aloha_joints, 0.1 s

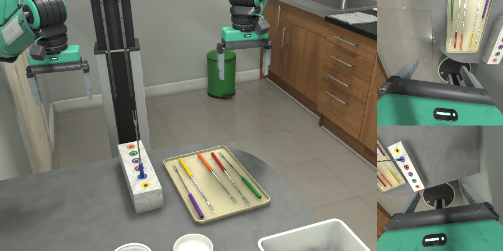R joints 25 12 -32 101 25 -115 37, 532 -119 258, 0 0 -100, 0 -100 0, 110. L joints 24 52 -38 109 55 -94 38, 495 345 258, 0 0 -100, 0 -100 0, 110. Torso joints 916. Camera 1436 57 649, -86 12 -49, 16 99 -4
[0.426, 0.911, -0.656, 1.905, 0.968, -1.648, 0.661, 1.00, 0.434, 0.205, -0.557, 1.766, 0.431, -2.010, 0.649, 1.00, 0.916]

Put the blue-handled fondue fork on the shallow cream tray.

[0.427, 0.909, -0.656, 1.903, 0.969, -1.648, 0.660, 0.95, 0.436, 0.204, -0.557, 1.764, 0.431, -2.011, 0.649, 1.00, 0.916]
